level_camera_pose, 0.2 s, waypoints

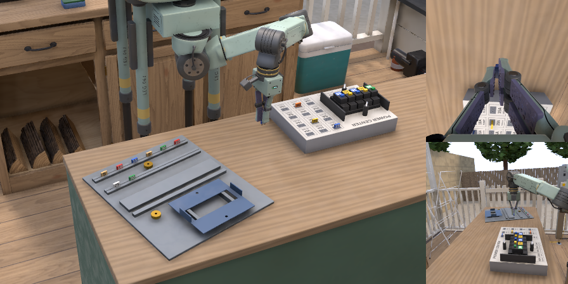R 171 1024 1639, 0 100 0, -47 0 89, 4. Base. Camera 2005, 1 56 83, 100 -2 0
R543756660500600500453500589004 B500500500

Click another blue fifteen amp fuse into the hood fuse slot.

R556756665500600500456500590000
